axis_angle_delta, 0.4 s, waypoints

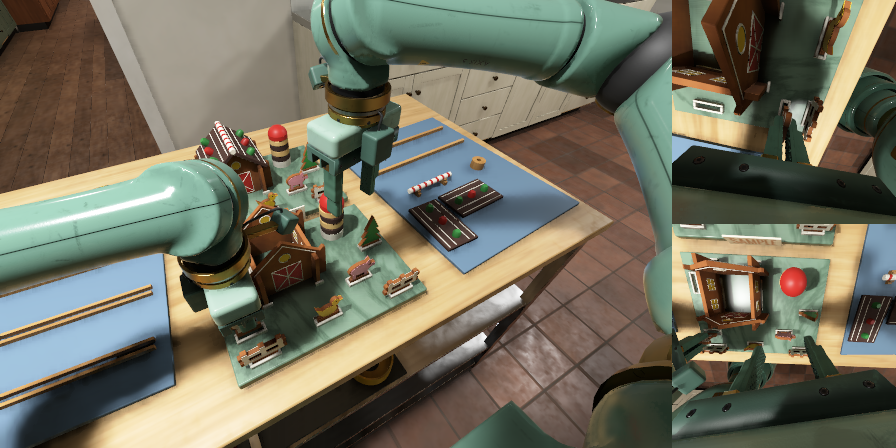R 447 -215 179, 1 1 -100, 26 -96 -1, 55. L 404 -26 69, 0 0 -100, -100 1 0, 6. Base. Head -28 46. Camera 168 -39 460, 61 -33 -72, -48 -88 0

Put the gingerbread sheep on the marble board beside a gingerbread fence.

right position: 0.0 0.0 0.0
left position: 0.0 -0.1 -0.6; rotation: 0.26 -0.77 0.59 0.8; gripper: 0.6
base: 0.0 0.0 0.0
